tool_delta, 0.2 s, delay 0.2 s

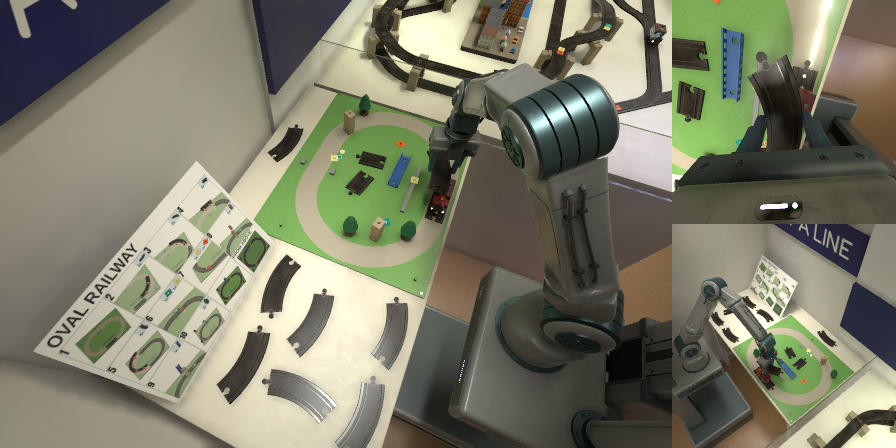R 300 693 588, 0 100 0, 99 0 -12, 51. Base. Camera 1617, 2 86 51, 100 -2 0

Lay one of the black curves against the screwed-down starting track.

R605546523501501490490 B500500500
